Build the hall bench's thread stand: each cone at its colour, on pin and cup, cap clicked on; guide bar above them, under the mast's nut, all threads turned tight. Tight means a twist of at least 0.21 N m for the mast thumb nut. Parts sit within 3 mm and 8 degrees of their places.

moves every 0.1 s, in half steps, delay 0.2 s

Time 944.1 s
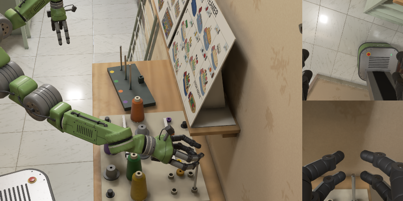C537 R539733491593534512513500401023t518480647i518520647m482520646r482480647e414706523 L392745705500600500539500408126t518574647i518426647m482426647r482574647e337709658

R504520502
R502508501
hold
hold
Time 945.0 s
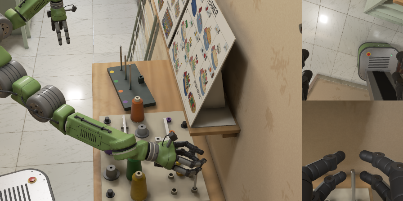C537 R541738491593534512513500401017t518484647i518517647m482517647r482484647e416707522 L392745705500600500539500408126t518574647i518426647m482426647r482574647e337709658

Rt500505500i500495500m500495500r500506500
Rt500505500i500494500m500495500r500506500
Rt500505500i500494500m500495500r500506500
Rt500505500i500494500m500500499r500501499
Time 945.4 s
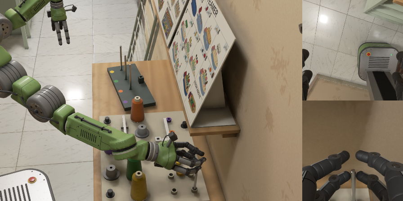C537 R541738491593534512513500401005t518490647i518511647m482512647r482490647e416707522 L392745705500600500539500408126t518574647i518426647m482426647r482574647e337709658

Rt500503498i500494497m500493497r500508496
Rt500513492i500480488m500477488r500524487
Rt500508495i500487492m500484493r500516492
Rt500501499i500498499m500494498r500506498
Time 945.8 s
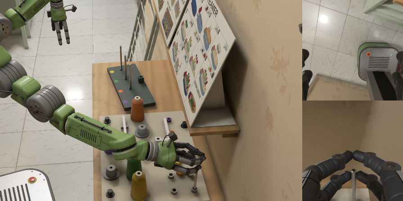C537 R541738491593534512513500401000t518494646i518506647m482511647r482492647e416707522 L392745705500600500539500408126t518574647i518426647m482426647r482574647e337709658

R496494503i500499499
R496478503t500501499
R496458503m500494498
R490446506
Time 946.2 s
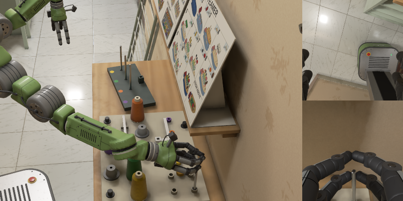C537 R541737491593534512513500401000t518493646i518506646m482511647r482492647e416706523 L392745705500600500539500408126t518574647i518426647m482426647r482574647e337709658

R483446516
R478454540500502500500
R476464566
R475476590500502500500t500502500i500497499
